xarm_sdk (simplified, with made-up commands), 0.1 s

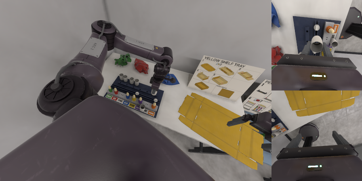R 452 -240 1140, 0 0 -100, 0 -100 0, 110. L 467 204 980, 0 0 -100, -93 -36 0, 40. Base. Head 44 57. Camera 107 48 1542, 39 38 -84, 69 -72 0
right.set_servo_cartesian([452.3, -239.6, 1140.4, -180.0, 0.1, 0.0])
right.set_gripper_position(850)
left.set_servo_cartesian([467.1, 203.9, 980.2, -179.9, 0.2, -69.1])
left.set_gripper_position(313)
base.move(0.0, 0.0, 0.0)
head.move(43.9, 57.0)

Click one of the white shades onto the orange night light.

right.set_servo_cartesian([452.1, -239.7, 1139.6, -180.0, 0.1, 0.0])
left.set_servo_cartesian([437.9, 170.7, 978.6, -180.1, 0.0, -69.2])
left.set_gripper_position(236)
base.move(0.0, 0.1, 0.0)
head.move(43.8, 57.0)
